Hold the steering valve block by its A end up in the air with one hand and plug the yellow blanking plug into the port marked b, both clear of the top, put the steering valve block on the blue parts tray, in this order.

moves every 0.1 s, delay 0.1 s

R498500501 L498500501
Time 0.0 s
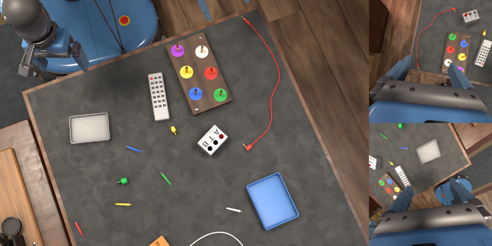C578 R431770342513598484401514507094e373744410 L530776383535585460409519463094e455750465

R498501501 B501501498
B505505494
B510510489
B516516484
B520520479
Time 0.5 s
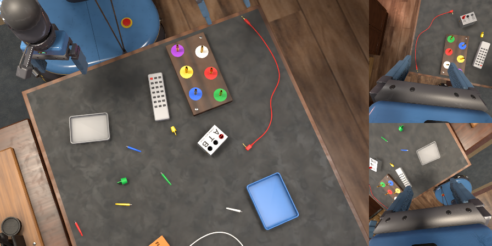C578 R431769339512598484402514510094e376744408 L531776377533585459408519466094e460750460

B524524474
B528527470
B532530466
L498500500 B533531464
B535533462
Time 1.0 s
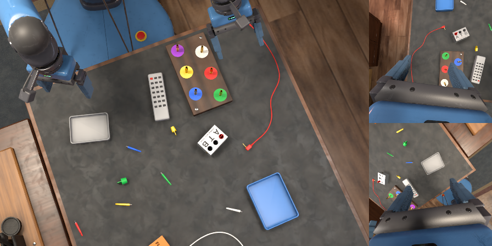C578 R434770323510598483403514522094e387744399 L538776349528585455405519477094e477750441

B536534461
B536534462
B534532464
B533531464
B532530466
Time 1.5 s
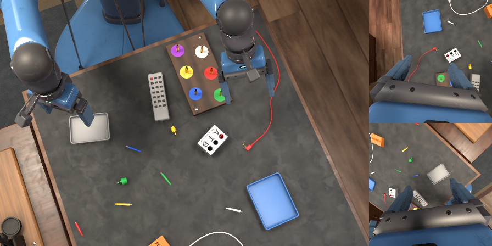C578 R435768310508598481407514534094e398743387 L542775321522584451402519489094e493750418

B530527469
B525523473
B520520477
B515516483
B509511489
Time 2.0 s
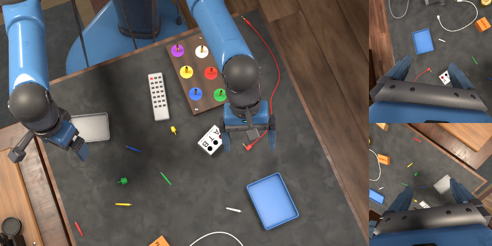C578 R434770293506598481412514545094e406742374 L541776292516585450402519501094e505750393

B504505494
hold
hold
hold
hold
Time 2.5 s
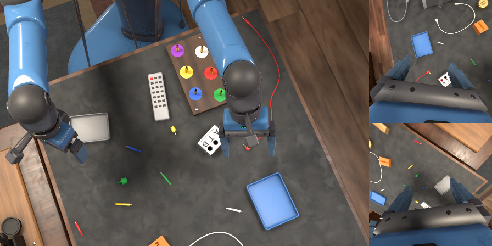C578 R433770292505598481412514546094e407742374 L540776290516585450402519502094e505750391

hold
hold
hold
hold
hold
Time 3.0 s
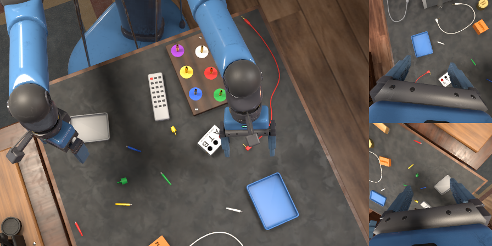C578 R434770292505598481412514546094e407742374 L541776290516585449402519501094e506750391

hold
R506503501501507499460 L500499503501503500476
R515505503503515498460 L502498507502507501500
R521506504504520497460 L503499508502508502500
R524507504505523497460 L502499507502508501500
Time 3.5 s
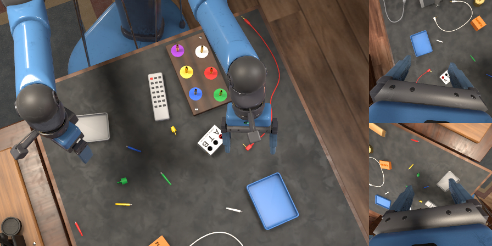C578 R439771293505598483423514562074e409742373 L542775293510586450402518510086e506750392

R528508506506528497460 L501498507502508501500
R532509507506532498466 L501498507503507501500
R534510507506534498500 L502498506503507501500
R535509507506535498500 L502498506502508501500
R534509507505535499500 L502499507502508501500
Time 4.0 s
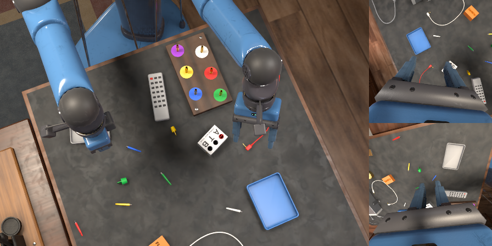C578 R457775298501600493474507596026e418738369 L543773298501588452404515525070e506750391

R534509508505534500500 L502499507502508501500
R534509508505535500500 L501498506501508501500
R533509507505535500500 L501498506501508501500
R532508507504533501500 L501498506502508501500
R530507507504532502500 L502498506501508501500
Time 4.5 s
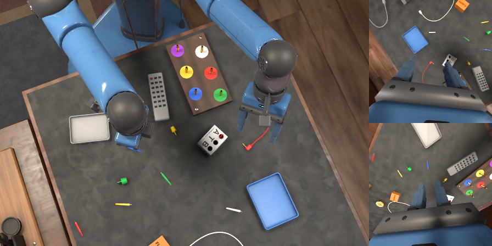C578 R477779303497600502538499592026e429732365 L545772302492589455409512540070e508750390

R526507506503528502500 L502499506501508501500
R522506504503524502500 L501499506501508500500
R519505504502521502500 L501499506501508500500
R516504503502519502500 L501499505501508501500
R515505503502517502500 L501499505501508501500
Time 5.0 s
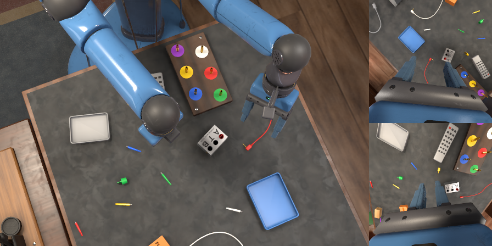C578 R489782306495600508573498568026e436726361 L547771306485589457416511553070e509750389

R515505503501517502500 L501498505500508500500
R514504504501517502500 L501498506500507500500
R513503503501516502500 L501498505500507501500
R507502502501509501500 L500500503
L498501500500502500500
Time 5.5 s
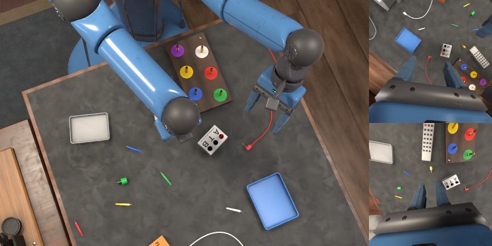C578 R498784308493599513591501542026e444718358 L548769309478589460424510564070e511750387

hold
hold
hold
hold
R498502499 L499502498
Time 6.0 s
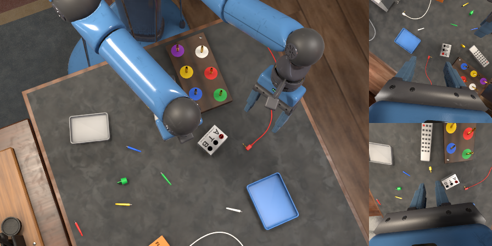C578 R498784308494599513591500542026e444718358 L548769309478589460424510565070e511750387

R497503499 L498502497
L497502497
hold
hold
hold
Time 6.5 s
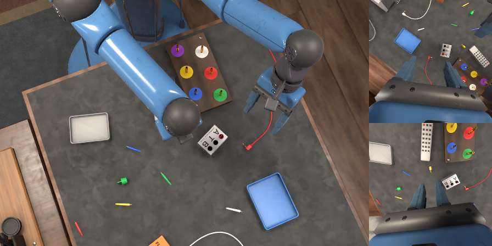C578 R497784308494599513591500542026e444718358 L548770309478589460424510565070e511750387

L499502499
R498506499e510497500 L499506499e504505498
R498513499e510504500 L498513499e504512497
R498519500e509511500 L498520499e504518498
R498524500e510512500 L498525498e503520498
R498526500e510511499 L498526498e503520499
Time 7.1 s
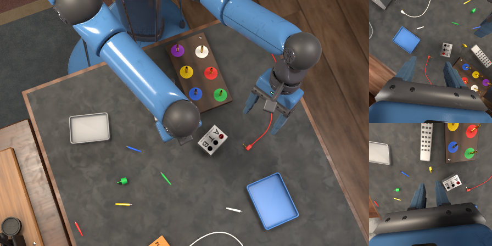C578 R497791308494599513591500542026e444725358 L548776309478589460424510565070e510757388

R499523499e510511499 L498523499e504519498
R499520499e509512500 L499520499e504520497
R498520500e509513500 L499520499e504520497
R498520500e508513501 L498520499e504519497
R498521500e509513500 L498521499e504519498
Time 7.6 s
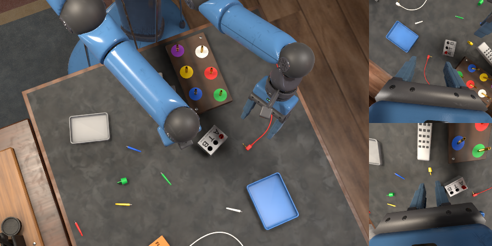C578 R497803307494599513591500543026e444736358 L548788309478589460424510565070e510768388

R498521500e509513500 L498521499e504520497
R498519500e508514500 L499520499e504520497
R498515500e508515501 L499516499e505520496
R498510500e508509501 L498510499e506514496
hold
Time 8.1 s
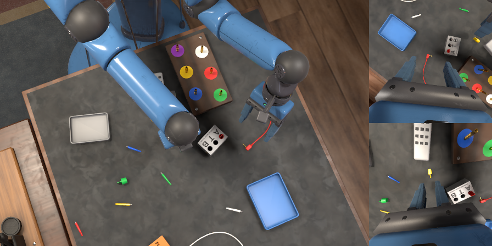C578 R497812307494599513591500543026e444745358 L548798309477589460424510565070e511777387

hold
L499501499
R498501500
hold
R498507501
